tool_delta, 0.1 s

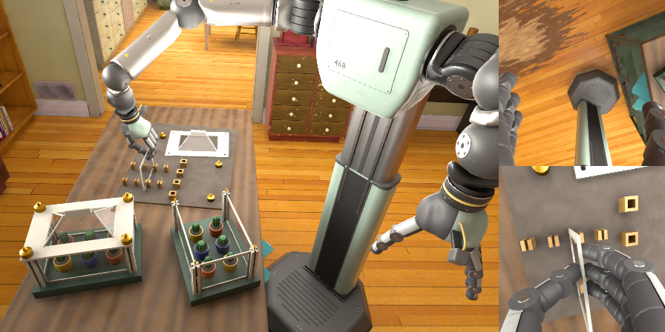R -305 733 994, 20 97 15, 98 -19 -9, 0, tips 0 -9 145, 23 7 147, 0 8 147, -23 8 146. L 321 469 365, 1 100 0, -91 0 41, 126, tips 0 76 145, 23 -74 147, 0 -74 147, -23 -74 147. Base. Camera 847, 4 61 79, 100 -6 0

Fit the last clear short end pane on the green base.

Rt500519490i500489496m500490495r500490496 L500500500 B500500500
